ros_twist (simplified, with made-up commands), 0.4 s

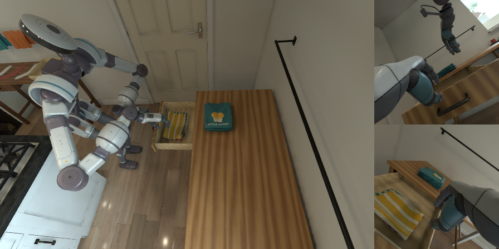R 617 -156 884, 21 4 -98, 97 16 21, 40, tips 21 28 153, 30 88 155, 6 88 155. L 457 -4 786, 78 -1 -63, -63 1 -78, 31, tips 21 -32 154, 30 -84 155, 6 -84 154. Base. Camera 972 -858 1886, -14 57 -81, 99 8 -12

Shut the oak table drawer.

right_twist: {linear: {x: -0.021, y: -0.025, z: 0.025}, angular: {x: 0.01, y: -0.04, z: 0.02}}
right_gripper: {position: 0.041}
right_thumb: {thumb_x: 0.000, thumb_y: 0.000, thumb_z: 0.000}
right_index: {index_x: 0.000, index_y: 0.000, index_z: 0.000}
right_middle: {middle_x: 0.000, middle_y: 0.000, middle_z: 0.000}
left_twist: {linear: {x: -0.030, y: -0.022, z: -0.108}, angular: {x: -0.01, y: -0.16, z: 0.03}}
left_gripper: {position: 0.030}
left_thumb: {thumb_x: 0.000, thumb_y: 0.000, thumb_z: 0.000}
left_index: {index_x: 0.000, index_y: 0.000, index_z: 0.000}
left_middle: {middle_x: 0.000, middle_y: 0.000, middle_z: 0.000}
cmd_vel: {linear: {x: 0.000, y: 0.000}, angular: {z: 0.000}}
